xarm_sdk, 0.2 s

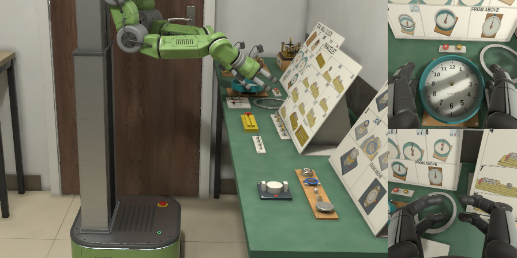R 556 -203 93, 80 18 -58, 21 -98 -1, 24, tips 18 -22 130, 18 18 129, -18 18 128, -18 -18 128. L 499 11 56, 74 1 -67, 1 -100 0, 126, tips 18 79 144, 18 -79 144, -18 -79 144, -18 79 144. Base. Camera 268 -2130 587, 0 94 -33, 100 0 2
right.set_servo_cartesian([555.7, -202.7, 92.7, -179.3, -54.7, 11.8])
right.set_gripper_position(165)
right.move_thumb(18.4, -22.2, 129.7)
right.move_index(18.4, 18.3, 128.6)
right.move_middle(-18.4, 18.1, 128.3)
right.move_ring(-18.4, -18.1, 128.4)
left.set_servo_cartesian([499.3, 11.3, 55.6, 179.9, -47.7, 0.6])
left.set_gripper_position(850)
left.move_thumb(18.4, 79.2, 144.1)
left.move_index(18.4, -79.0, 143.9)
left.move_middle(-18.4, -79.2, 143.7)
left.move_ring(-18.4, 79.3, 143.8)
base.move(0.0, 0.0, 0.0)

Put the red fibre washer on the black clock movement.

right.set_gripper_position(199)
right.move_thumb(18.4, -23.5, 131.0)
right.move_index(18.4, 23.2, 130.8)
right.move_middle(-18.4, 23.0, 130.5)
right.move_ring(-18.4, -23.1, 130.5)
left.set_servo_cartesian([499.1, 11.4, 55.7, 179.9, -47.7, 0.6])
left.move_thumb(18.4, 78.5, 144.0)
left.move_index(18.4, -79.3, 143.8)
left.move_middle(-18.4, -78.6, 143.6)
left.move_ring(-18.4, 79.0, 143.4)
base.move(0.1, 0.1, 0.0)
